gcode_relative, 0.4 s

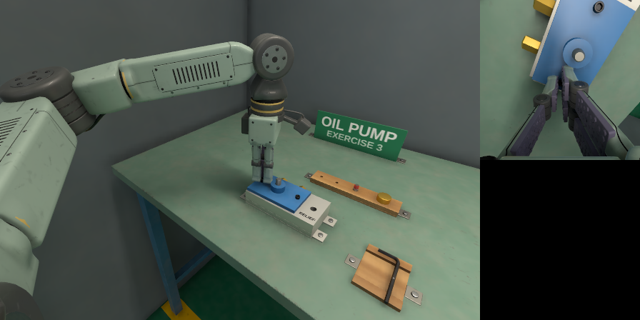R 666 -174 66, 0 0 -100, -99 15 0, 4. Camera 221 -183 373, 85 12 -52, 13 -99 -1

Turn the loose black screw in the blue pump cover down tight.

G91 G1 X-1.2 Y-1.4 Z-0.1 A0.0 B0.1 C-46.5 S0.0
